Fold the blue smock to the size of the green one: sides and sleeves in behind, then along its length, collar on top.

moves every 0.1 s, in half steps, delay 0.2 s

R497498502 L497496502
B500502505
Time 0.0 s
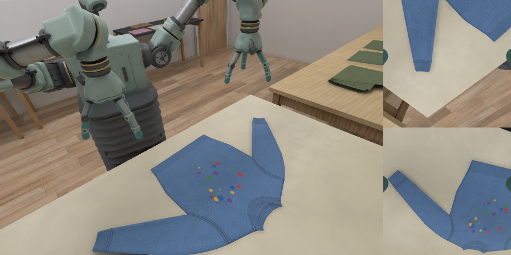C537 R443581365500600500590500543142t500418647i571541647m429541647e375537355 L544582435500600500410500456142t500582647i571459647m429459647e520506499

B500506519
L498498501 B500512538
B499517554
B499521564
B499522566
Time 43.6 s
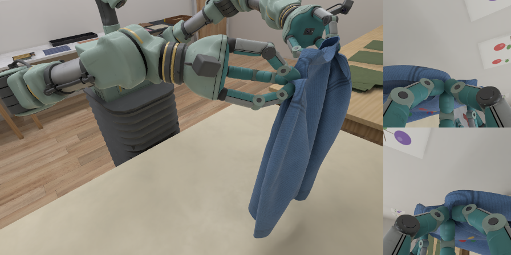C537 R532536320597516485486598515003t500496647i509509647m490507645e409544351 L562536348506516402514402485001t500505647i506492647m491494645e532524473

Re506468515
Re508470514
Re511474515
Re509478513
Re511482512
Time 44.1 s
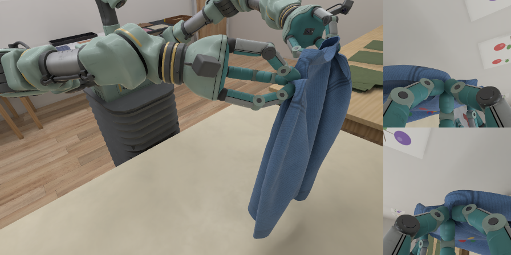C537 R532536320597516485486598515003t500496647i509509647m490507645e408536354 L562536348506517402514402485001t500505647i506492647m491494645e532524473

Re511484512
Re512484513
Re514486512
Re514486512
Re514488512
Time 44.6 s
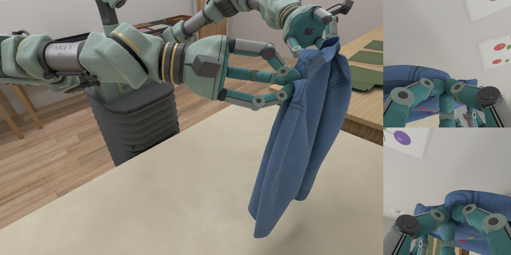C537 R532536320597516485486598515003t500496647i509509647m490507645e408531356 L562536348506517402514402485001t500505647i506492647m491494645e532524473

Re514488512
Re515488511
Re517488513
hold
R497500502e514494509 L498502504
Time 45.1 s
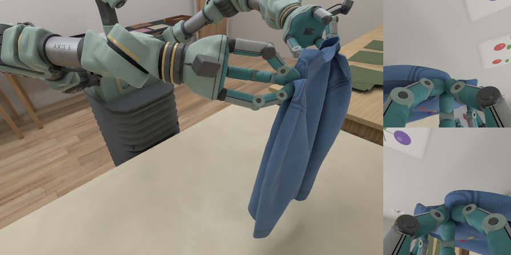C537 R532536320597516485486598515003t500496647i509509647m490507645e409527359 L562536348506517402514402485001t500505647i506492647m491494645e532524473

R497508502 L498506504500498500500
R494520505500502500500 L495518506
R493534507500504500500 L493534507500496497500
R490552510 L491552511500494497500
R487566512500506500500 L488566514500494497500
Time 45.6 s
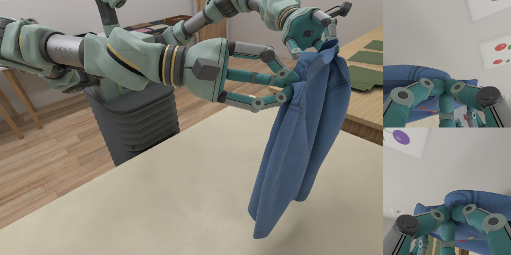C537 R532537321597516484486598515003t500496647i509509647m490507645e410525360 L562538348507517402515402485001t500505647i506492647m491494645e533524473

R483576517498508501500 L483576517502492499500
R480578520498510501500 L481578521502492499500
R478578524498510501500 L478578524502490499500
R475576528498512501500 L475576528502488499500
R472574530498512501500 L472576530502486499500
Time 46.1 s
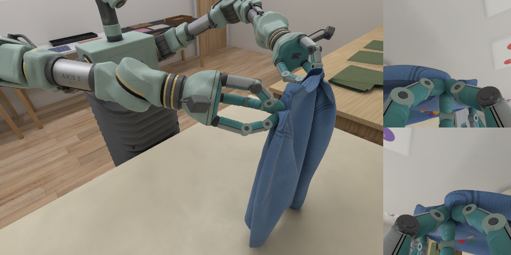C537 R529551323596517479486598515003t500496647i509509647m490507645e405531355 L560551351512517402514402484001t500505647i506492647m491494645e538531477

R468574535497514502500 L467574533500486497500e530560518
R465572537497514502500 L465572537500486497500e528560519
R463570541497514502500 L462570540500486497500e524558517
R463564541498514501500 L462564540502486499500e519550513
R464556538498512501500 L464556538502488499500e515544507
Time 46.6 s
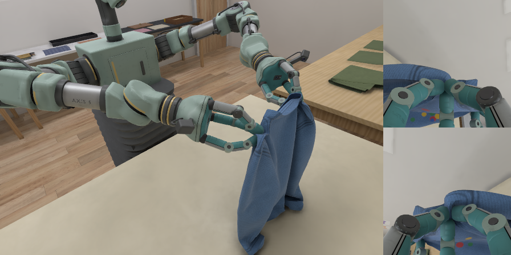C537 R524566328594518471486598515003t500496647i509509647m490507645e400539350 L555567357521518404514402485001t500505646i506492647m491494645e544541482

R471544531498510501500e493536487 L469542532502490499500
R478530524 L478528524
R486518515 L484518516502496499500
R491506509500502500500 L491508509
hold
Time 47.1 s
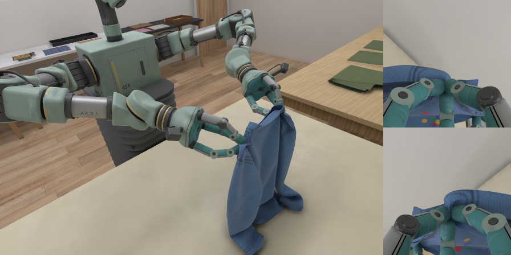C537 R519576334592518464486598515003t500496647i509509647m490507645e397546347 L549576363528519406514402485001t500505646i506492647m491494645e547548485

hold
hold
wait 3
L500496500
hold
hold
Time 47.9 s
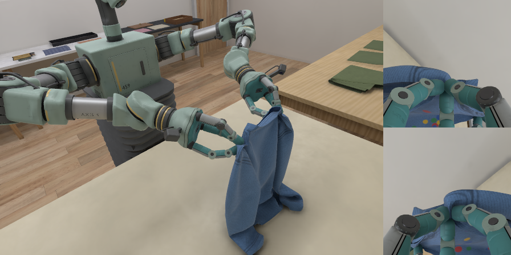C537 R518577335591518464486598515003t500496647i509509647m490507645e396547347 L548577363529519406514402484001t500505647i506492647m491494645e548549485

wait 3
B499500500
B490500500
B475500500
L493492507499500498500 B459500501
B448500501
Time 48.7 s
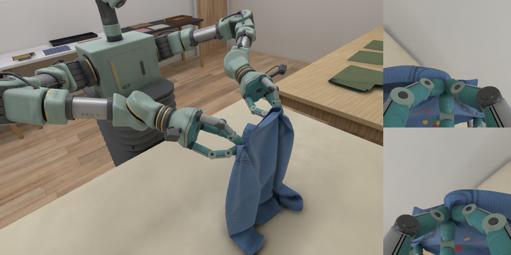C537 R518577335591519464486598515003t500496647i509509647m490507645e396547348 L549578363529520406515402484001t500505647i506492647m491494645e547548486

R489488513 B443500501
B444500501
B452500501
L507508493 B466500501
B483500501
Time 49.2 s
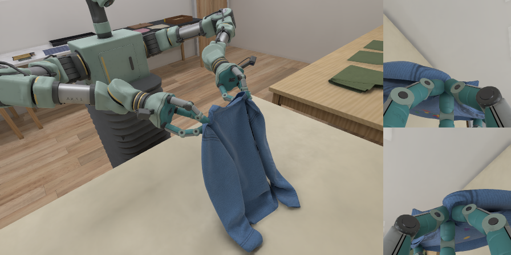C537 R499575356591518464487598515003t500496647i509509647m490507645e379547366 L530576384529518406514402485001t500505646i506492647m491494645e530548505

hold
hold
hold
hold
hold
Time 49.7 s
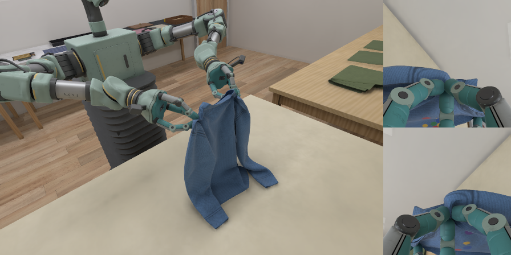C537 R496578361591519464486598515003t500496647i509509647m490507645e374547373 L526578389529519406514402484001t500505647i506492647m491494645e523549512

hold
R498498501
hold
hold
hold
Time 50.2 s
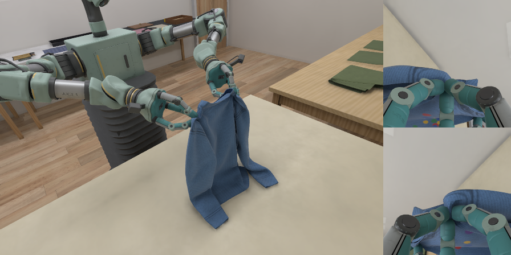C537 R494576362592518464486598515003t500496647i509509647m490507645e373547373 L525577390529519406514402485001t500505647i506492647m491494645e524549512

hold
hold
hold
hold
hold
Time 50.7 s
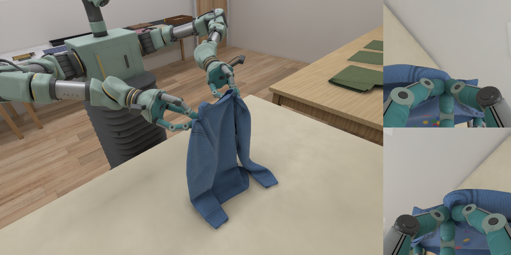C537 R495577362591518464486598515003t500496647i509509647m490507645e373547373 L525577390529519406514402485001t500505647i506492647m491494645e524549512

hold
hold
hold
hold
hold
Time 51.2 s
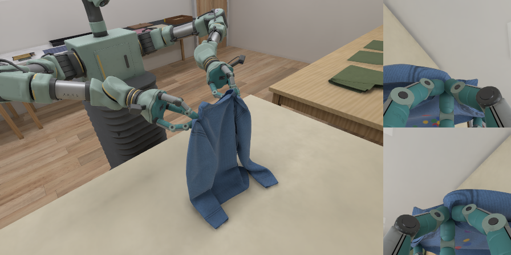C537 R495577362591518464486598515003t500496647i509509647m490507645e373547373 L525577390529519406514402485001t500505647i506492647m491494645e524549512

R496502505 L495502504
R491506509 L491506509
R485518513501502502500 L485518513500498500500
R478528521501504502500 L478528521503496500500
R469542529502506503500 L468542528503494500500
R461552535501508504500 L461552535504494502500
R458560540501508504500 L456560539504492502500
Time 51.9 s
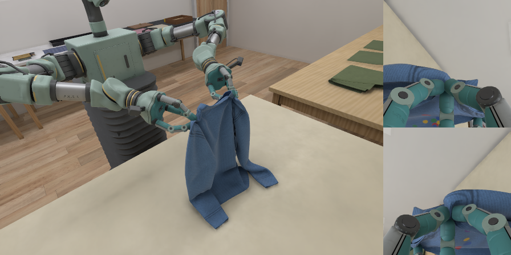C537 R493579363591519464486598516003t500496647i509509647m490507645e373548373 L524580391530519407514402484001t500505647i506492647m491494645e524550513

R456564542501508504500 L456564542504492502500
R455566544502508503500 L454566543506492501500
R455566544502508503500 L454566543506492501500
R455568544502508503500 L454566543506494501500
R457566543502508506500 L454566543504492502500
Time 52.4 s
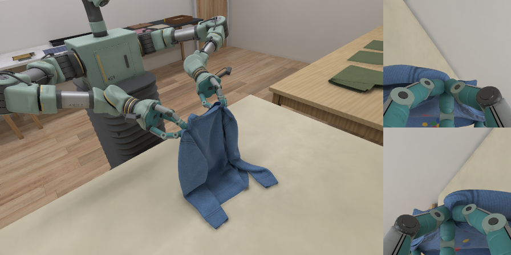C537 R486591370589522459484597517003t500496647i509509647m490507645e371555371 L517591398534522409516403482001t500505647i506492647m491494645e526557513

R457566543502508506500 L454566543504492502500
R458566545502508506500e512546499 L455568544505492504500e501552484
R457568546504508505500e514546499 L455568544507494503500e499548486
R457568546505508506500e514548499 L457568543508494504500
R458566545506506508500 L457566543508494504500
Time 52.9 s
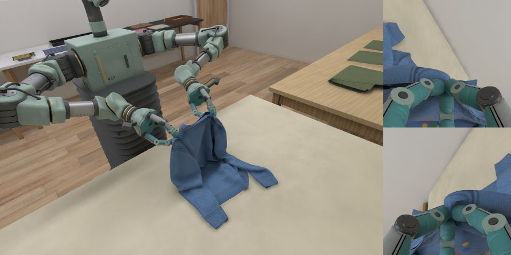C537 R478604378585526455482596520003t500496647i509509647m490507645e372565370 L508605407538526411518404480001t500505647i506492647m491494645e526567512

R458566545506506508500 L457566543508494504500
R458566545506506508500 L457566543508494504500
R458568545506506508500 L457566543509494506500
R458568545504506509500 L457566543509494506500
R458568545504506509500 L458566545509494506500
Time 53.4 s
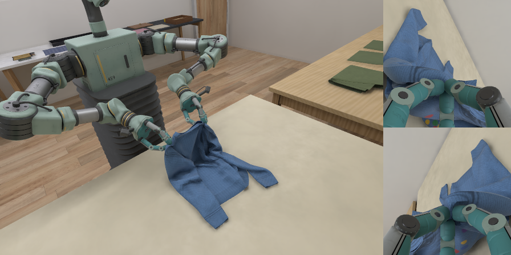C537 R470618386582531452478595524003t500496647i509509647m490507645e374575370 L501618415541531414522405476001t500505647i506492647m491494645e525577510

R459566546504506509500 L458566545508494504500e486562491
R459564546506506508500 L458566545508494504500
R465558540505506506500 L462558540508494504500
R468550535505506506500 L468550535507494503500
R477536526e507536510 L477536526
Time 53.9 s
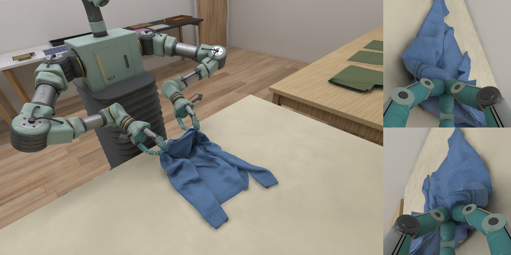C537 R462632395578537450474592528003t500496647i509509647m490507645e375587372 L493632423543538418526408471001t500505647i506492647m490494645e523589508

R484524519 L484524519504498502500
hold
hold
hold
hold
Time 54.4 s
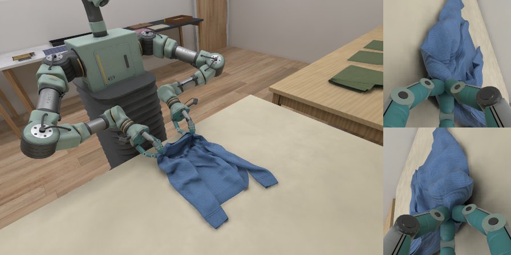C537 R458639400576541449472591531003t500496647i509509647m490507645e376595374 L489639428544541421528409469001t500505647i506492647m490494645e521597508

hold
hold
hold
R500498500
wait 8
R495498504502498499500 L495498504497502500500
R492498506500494497500 L493500507497506500500
R487500512501486494500 L488502514493512500500
